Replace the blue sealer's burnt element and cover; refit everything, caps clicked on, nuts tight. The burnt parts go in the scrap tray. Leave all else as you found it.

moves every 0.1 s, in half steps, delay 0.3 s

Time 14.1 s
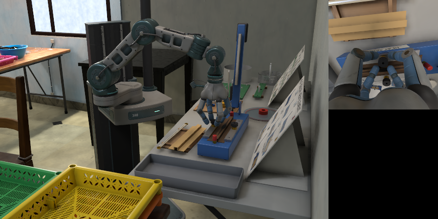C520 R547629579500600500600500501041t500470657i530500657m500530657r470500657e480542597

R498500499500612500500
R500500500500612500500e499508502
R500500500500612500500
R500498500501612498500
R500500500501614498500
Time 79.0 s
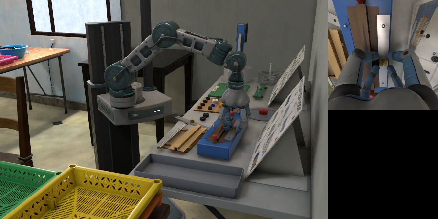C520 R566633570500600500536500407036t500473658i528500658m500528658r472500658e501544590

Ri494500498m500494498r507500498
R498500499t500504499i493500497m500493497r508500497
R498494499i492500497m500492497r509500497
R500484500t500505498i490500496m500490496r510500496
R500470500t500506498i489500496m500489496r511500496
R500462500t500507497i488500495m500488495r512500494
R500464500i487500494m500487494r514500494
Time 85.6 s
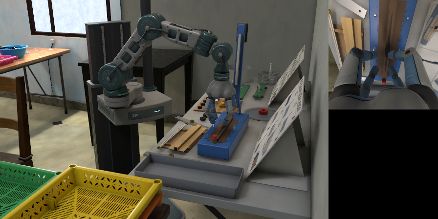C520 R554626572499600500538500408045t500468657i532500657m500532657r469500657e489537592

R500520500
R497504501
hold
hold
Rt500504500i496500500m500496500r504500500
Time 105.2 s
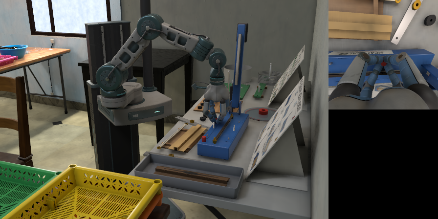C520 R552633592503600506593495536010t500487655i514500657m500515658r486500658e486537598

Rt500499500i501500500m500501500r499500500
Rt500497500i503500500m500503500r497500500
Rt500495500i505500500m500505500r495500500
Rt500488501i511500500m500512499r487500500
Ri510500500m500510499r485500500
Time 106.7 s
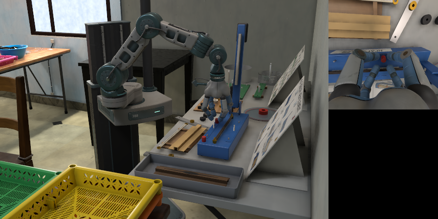C520 R552626591503600506597496525034t500474657i527500657m500527658r473500657e484535598

R514496447497616505500
R514508447497616505500
R511528457496608503500
R509544467495594502500
R501552483497556501500
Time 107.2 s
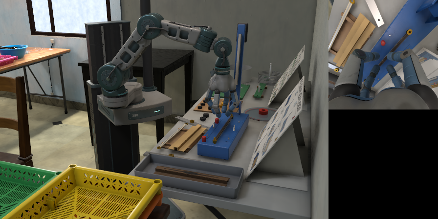C520 R555622579501600502573501431034t500474657i527500657m500527658r474500657e488537595

R501552494
R499532497
R500510500498500499500
hold
hold
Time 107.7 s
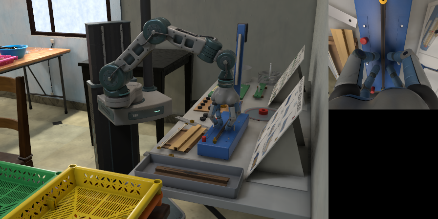C520 R556633574500600500536500407034t500474657i527500657m500527658r474500657e492541593

Rt500504500i495500500m500494500r504500500
R499500502
Rt500505500i495500500m500494500r504500500
Rt500505500i495500500m500494500r504500500
Rt500505500i495500500m500494500r504500500
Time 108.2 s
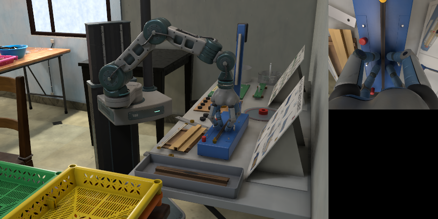C520 R556633574500600500536500407028t500477657i524500657m500523658r476500657e492541593

Rt500505500i495500500m500494500r504500500
Rt500499500i495500500m500499499r504500500
Rt500499500i499500500r505500500
Rt500505498i494500497m500492496r505500498
Rt500512495i486500492m500483492r512500493
R500502500t500516492i478500487m500476488r520500488
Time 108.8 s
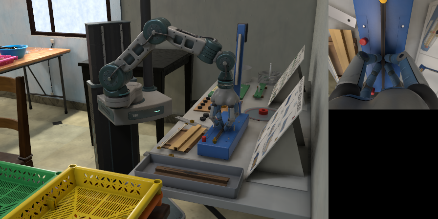C520 R556633574500600500536500407019t500480658i518500658m500518658r481500658e492540593

Rt500515492i478500487m500477487r521500487
R498502499t500511494i486500492m500483490r514500492
R500494500i485500491m500483490r515500491
R498480499t500510494i484500490m500482489
R500462500
R497454496
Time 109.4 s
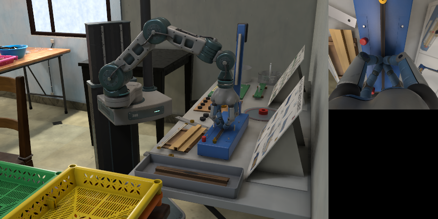C520 R556633574500600500536500407005t500487655i512500655m500511655r487500655e492540593

R490458480500496500500
R478464458500488500500
R463476434502472501500e472502476
R452486413502454501500
R446496404500444500500
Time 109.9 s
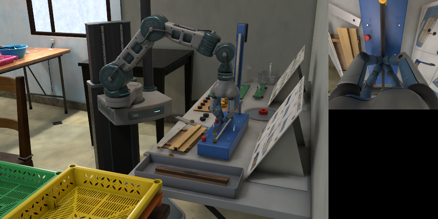C520 R555623571500600500538500407005t500487655i512500655m500511655r487500655e488537592

R447498402500438500500
R447500402500436500500
R445504401500436500500
R444506403498436499500
R446506404498434499500
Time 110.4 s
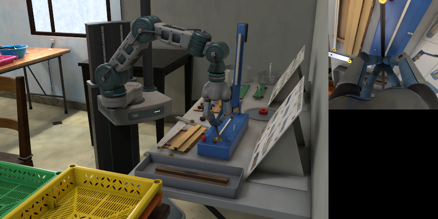C520 R542620548500600501575500434005t500487655i512500655m500511655r487500655e481539582

R447508402497434501500
R447514402497436501500
R448520405500436500500e486542449
R449524407500438500500
R452536413498446499500
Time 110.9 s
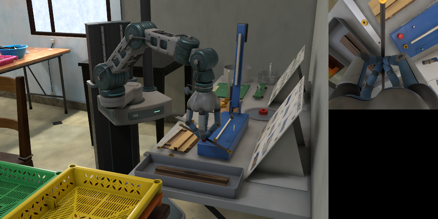C520 R527622521500600500599500488005t500487655i512500655m500511655r487500655e477544570

R460544426498458499500
R474544452497474501500
R489538477497488501500
R499522493
hold
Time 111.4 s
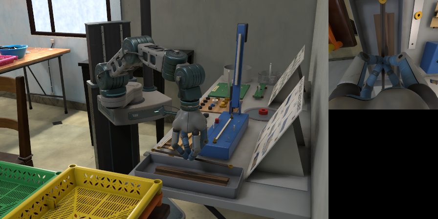C520 R514631499500600501594499535005t500487655i512500655m500511655r487500655e475556558

hold
hold
hold
R500512500
R500526500
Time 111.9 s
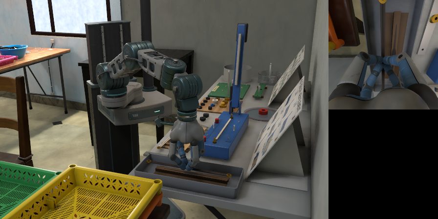C520 R514635497500600500592500538005t500487655i512500655m500511655r487500655e475557557

R499540502500498500500
R499546502
R499540502
R502530501
R500514500
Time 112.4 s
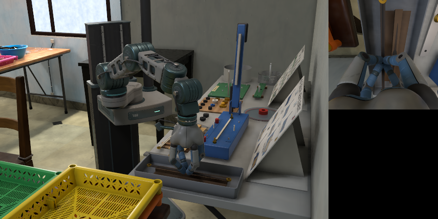C520 R514642498500600500592500539005t500487655i512500655m500511655r487500655e476560556

R500504500
hold
hold
Rt500510495
Rt500506497i490500494m500489493r510500494
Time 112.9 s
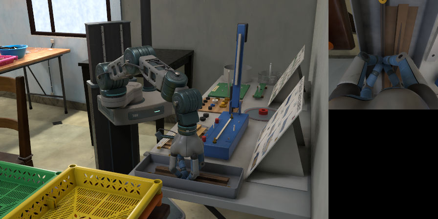C520 R514647498500600500592500539005t500487655i512500655m500511655r487500655e476561556

Rt500497501i502500500m500501499r499500500
Rt500491502i510500502m500510502r492500502
Rt500490503i511500503m500512503r490500503
hold
R500498500t500498501
R500490500i503500501m500505501r499500500
R500476500
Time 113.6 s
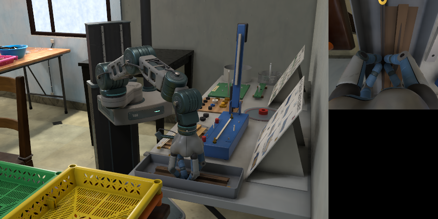C520 R514647498500600500592500539022t500478657i520500657m500519657r480500657e476561556

R500460500i501500500m500501500
R501450503i499500500m500499500
R499454522500504500500i499500500e487478518
R497462545500512500500e478466534
R492470574500530500500m500499500
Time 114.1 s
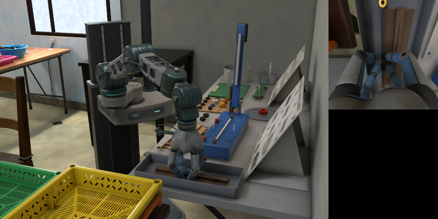C520 R514641498500600500592500539028t500478658i523500658m500524658r478500657e475558557

R491478595500548500500
R490488606502560501500
R491492608503564499500
R491494608503566499500
R490496610502568501500
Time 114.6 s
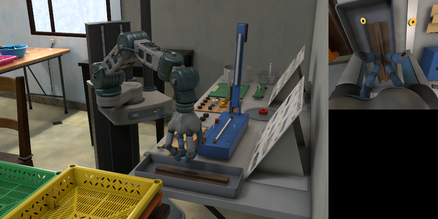C520 R512632515500600499599500513027t500478658i522500658m500523658r478500657e468545571

R490498610502568501500
R491500608503566499500e470470559
R491500608503566499500e470478559
R490502610503568499500
R490504610502568501500
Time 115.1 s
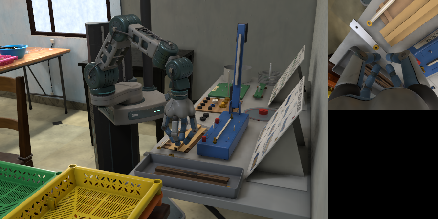C520 R510631544500600499589500454026t500478658i522500658m500523658r478500657e460533589

R491506608502566501500
R492508602503556499500
R492510591503542499500
R494514568502526501500
R497516545
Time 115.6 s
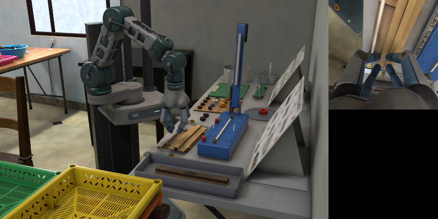C520 R507632573500600499546499411026t500478658i522500658m500523658r478500657e453528603

R499510522503502499500
hold
hold
hold
R501520498t500497500i503500500m500503500r497500501
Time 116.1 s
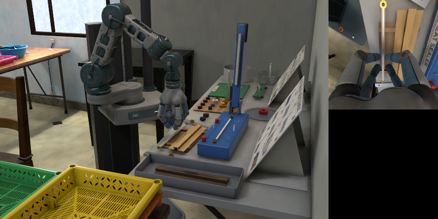C520 R506635586500600500531500405026t500478658i522500658m500523658r478500657e451527607

R498540499
R498550499r497500500
R500544500
R500526500
hold
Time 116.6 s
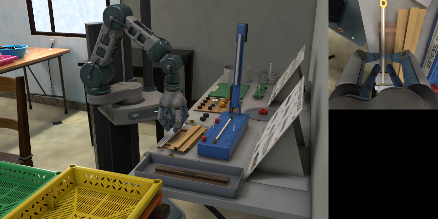C520 R505641586500600500531500405031t500475658i525500658m500525658r475500658e455529605

R500500500
hold
Rt500506500i495500500m500494500r504500500
hold
Rt500506500i495500500m500494500r504500500
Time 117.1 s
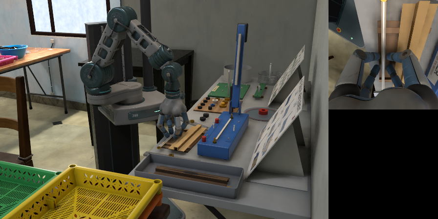C520 R506646586500600500531500405032t500475658i525500658m500525658r474500657e457530604

Rt500506500i494500500m500494500r505500501
Rt500506500i495500500m500494500r504500501
Rt500501500i499500500m500499500r505500500
Rt500502499i498500499m500497499r502500499
Rt500509495i489500494m500489494r510500495
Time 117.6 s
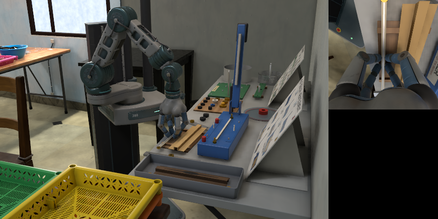C520 R506645586500600500531500405017t500482659i519500658m500518658r480500658e457530604

Rt500514493i480500490m500480490r517500491
Rt500517491i475500486m500475486r523500487
Rr521500488
Ri478500487
Rm500478487
hold
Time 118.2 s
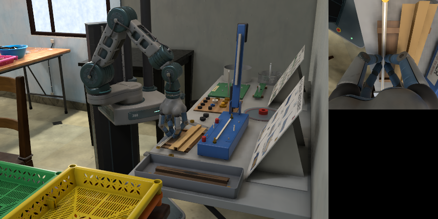C520 R506645586500600500531500405013t500484657i517500657m500516657r483500657e457530604

hold
R500484500e488500507
R503462499
R515440496i484500491m500483490
R535426492i483500490
R564430486499498502500
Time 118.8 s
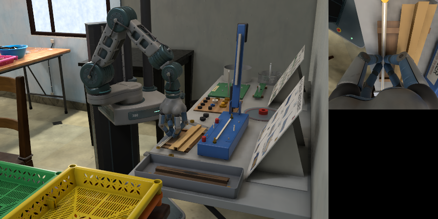C520 R506643586500600500531500405005t500488656i512500655m500511655r487500655e455529606

R587446479
R602466475499498502500
R607478475500496500500
R609488476
R607494475500496500500
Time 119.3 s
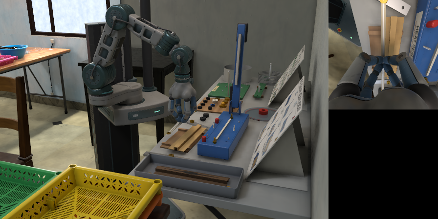C520 R521627582500600500532500405005t500488656i512500655m500511655r487500655e462529602

R602502475
R594510478e579542478
R569518486499498497500
R539522492
R515514496
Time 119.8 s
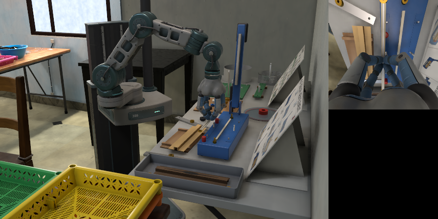C520 R549625576499600501535501406005t500488656i512500655m500511655r487500655e485538594

hold
hold
hold
R500502500
R501504498
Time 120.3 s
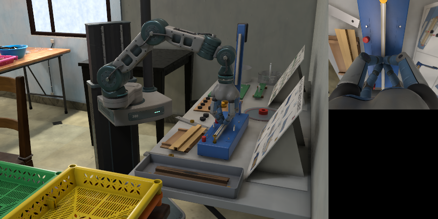C520 R556628574500600500536500407005t500488656i512500655m500511655r487500655e490541593

R500510500
R500516500
R500520500
R498518499
R498512499
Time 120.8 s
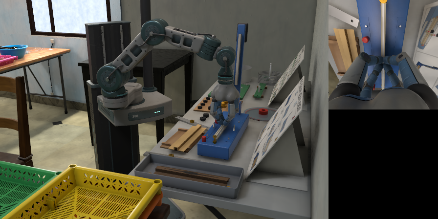C520 R556630574500600500536500407005t500488656i512500655m500511655r487500655e490542593

hold
R500500500
hold
hold
Rt500506496i490500494m500490493r510500494
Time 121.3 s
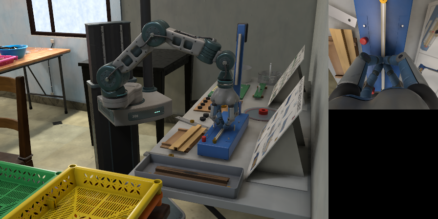C520 R556633574500600500536500407005t500488656i512500655m500511655r487500655e491543593

Rt500495500i503500499m500503499r497500499
Rt500487502i512500502m500513502r488500502
Rt500486502i514500503m500515503r486500503
Rt500489502i512500503r489500503
Rt500497500i505500501m500505501r495500501
Rr499500500
R500496500t500501500
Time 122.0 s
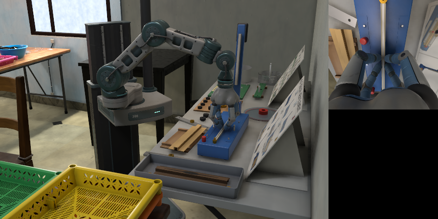C520 R556633574500600500536500407029t500476657i523500657m500523657r477500657e491543593

R500480500
R499464502500494500500
R497460512500470500500
R494468522503440499500
R494478532504416497500
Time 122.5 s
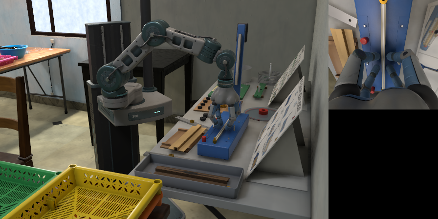C520 R556630574500600500536500407033t500474657i525500657m500526657r474500657e490541593

R489488537504400497500
R489494541504394497500
R490496540503394495500e482498514
R490500540503396495500e485504513
R489502537503402495500
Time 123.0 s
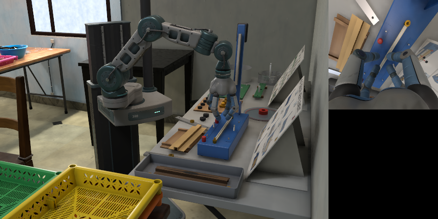C520 R554624582501600503587500451033t500474657i525500657m500526657r474500657e486537596

R493510530503426495500
R495516520502454496500
R497510512501478498500
hold
hold
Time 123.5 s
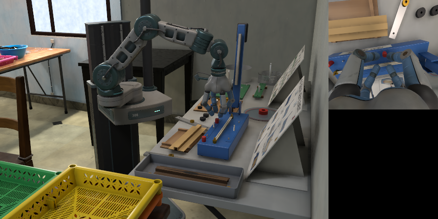C520 R552625591503600506595496530033t500474657i525500657m500526657r474500657e483537599

hold
R500514500
R500528500
R500536500
R500532500
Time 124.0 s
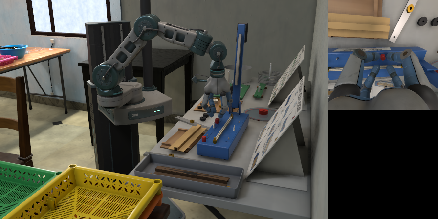C520 R552627592503600507593495536033t500474657i525500657m500526657r474500657e483538599

R500520500
hold
hold
hold
Rt500505500i496500500m500495500r504500500
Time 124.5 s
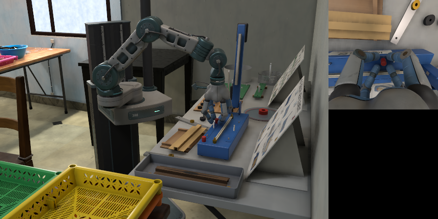C520 R552633592503600507593495535033t500474657i525500657m500526657r474500657e485539599

R501498503
Rt500505500i496500500m500495500r504500500
Rt500505500i496500500m500495500r505500500
Rt500505500i496500500m500495500
Rt500505500i496500500m500495500r505500500
Rt500505500i496500500m500495500r505500500
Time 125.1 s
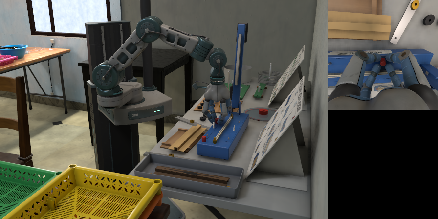C520 R552633592503600507593495535021t500480657i521500657m500520658r479500657e485539599

Rt500503500i496500500m500497500r505500500
Rt500500499i496500500m500500499r501500500
Rt500499499i495500500m500500499r499500500
Rt500512494i486500492m500483491r516500491
Rt500522488i473500482m500469481r530500481
Ri472500480m500469480r531500480
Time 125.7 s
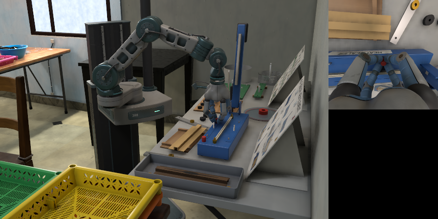C520 R552633592503600507593495535015t500484658i515500658m500517658r483500658e485539599

Ri474500482
Rm500469480
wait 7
R500484500
R504466502
R519458516
